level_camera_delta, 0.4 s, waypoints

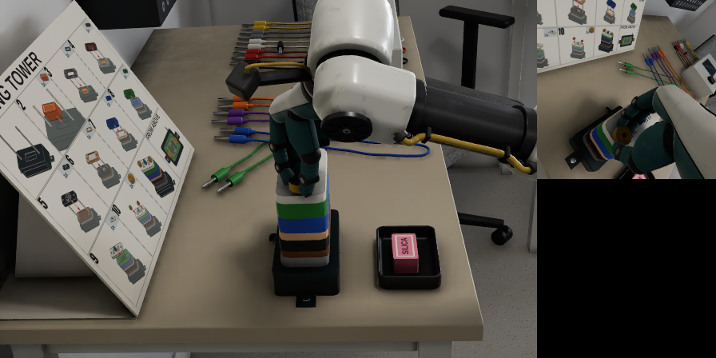R 1 440 766, 0 100 -1, -38 1 92, 18, tips 16 32 124, 24 65 125, 6 65 124, -10 42 57, -22 41 52. Base. Camera 1441, -4 50 87, 100 8 0

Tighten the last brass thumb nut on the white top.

R501500502501522500506t500496500i500504500m500504500r500499500l500500500 B500500500
